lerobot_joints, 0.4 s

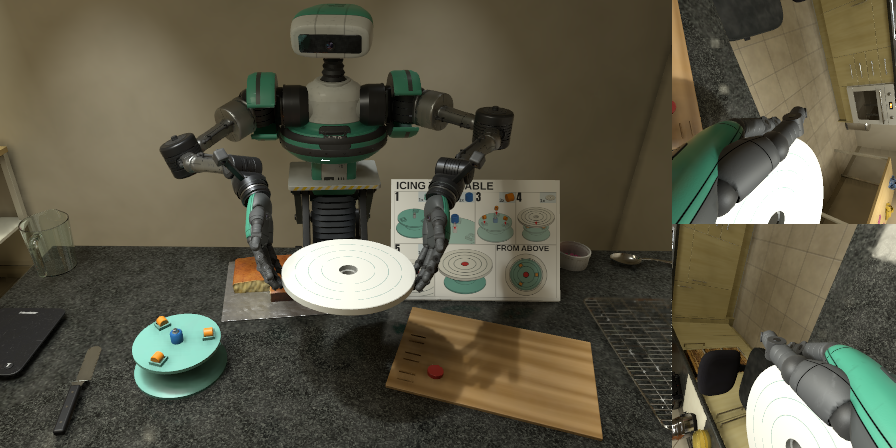R joints 75 41 -63 86 56 -43 148, 697 -102 314, 59 81 -4, 56 -44 -70, 26, tips 69 87 87, 31 123 115, 5 134 119, -20 127 113, -45 107 98. L joints 92 42 -89 78 85 -27 133, 706 94 310, 47 -88 -3, -62 -35 70, 27, tips 68 -87 86, 31 -125 114, 6 -134 119, -20 -126 114, -45 -108 99. Torso joints 349. Base. Camera 1509 -61 787, -88 4 -48, 5 100 0
{"right_j1.pos": 74.7, "right_j2.pos": 40.7, "right_j3.pos": -63.3, "right_j4.pos": 85.5, "right_j5.pos": 56.2, "right_j6.pos": -43.2, "right_j7.pos": 148.3, "right_grip.pos": 27, "right_thumb_x.pos": 68.5, "right_thumb_y.pos": 87.4, "right_thumb_z.pos": 86.8, "right_index_x.pos": 31.2, "right_index_y.pos": 123.0, "right_index_z.pos": 115.4, "right_middle_x.pos": 5.4, "right_middle_y.pos": 133.7, "right_middle_z.pos": 118.7, "right_ring_x.pos": -20.4, "right_ring_y.pos": 126.7, "right_ring_z.pos": 113.1, "right_little_x.pos": -44.9, "right_little_y.pos": 107.4, "right_little_z.pos": 98.0, "left_j1.pos": 92.2, "left_j2.pos": 41.8, "left_j3.pos": -89.3, "left_j4.pos": 77.7, "left_j5.pos": 85.5, "left_j6.pos": -27.4, "left_j7.pos": 132.5, "left_grip.pos": 28, "left_thumb_x.pos": 68.1, "left_thumb_y.pos": -87.4, "left_thumb_z.pos": 86.2, "left_index_x.pos": 31.1, "left_index_y.pos": -125.0, "left_index_z.pos": 114.1, "left_middle_x.pos": 5.7, "left_middle_y.pos": -134.4, "left_middle_z.pos": 119.0, "left_ring_x.pos": -20.1, "left_ring_y.pos": -126.2, "left_ring_z.pos": 113.6, "left_little_x.pos": -44.7, "left_little_y.pos": -107.6, "left_little_z.pos": 98.6, "t1.pos": 349.0, "forward.pos": 0.0, "left.pos": 0.0, "turn_left.pos": 0.0}

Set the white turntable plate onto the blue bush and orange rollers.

{"right_j1.pos": 74.8, "right_j2.pos": 40.7, "right_j3.pos": -63.3, "right_j4.pos": 85.8, "right_j5.pos": 56.1, "right_j6.pos": -43.3, "right_j7.pos": 148.6, "right_grip.pos": 27, "right_thumb_x.pos": 68.4, "right_thumb_y.pos": 87.4, "right_thumb_z.pos": 86.8, "right_index_x.pos": 31.2, "right_index_y.pos": 127.1, "right_index_z.pos": 112.3, "right_middle_x.pos": 5.4, "right_middle_y.pos": 133.9, "right_middle_z.pos": 118.6, "right_ring_x.pos": -20.4, "right_ring_y.pos": 125.7, "right_ring_z.pos": 114.1, "right_little_x.pos": -43.7, "right_little_y.pos": 105.2, "right_little_z.pos": 99.1, "left_j1.pos": 92.3, "left_j2.pos": 42.0, "left_j3.pos": -89.3, "left_j4.pos": 78.0, "left_j5.pos": 85.3, "left_j6.pos": -27.3, "left_j7.pos": 132.8, "left_grip.pos": 29, "left_thumb_x.pos": 68.3, "left_thumb_y.pos": -87.3, "left_thumb_z.pos": 86.1, "left_index_x.pos": 31.7, "left_index_y.pos": -128.2, "left_index_z.pos": 110.5, "left_middle_x.pos": 5.6, "left_middle_y.pos": -134.6, "left_middle_z.pos": 119.0, "left_ring_x.pos": -19.3, "left_ring_y.pos": -123.4, "left_ring_z.pos": 115.3, "left_little_x.pos": -44.7, "left_little_y.pos": -105.6, "left_little_z.pos": 98.6, "t1.pos": 349.1, "forward.pos": 0.0, "left.pos": -4.3, "turn_left.pos": 0.0}
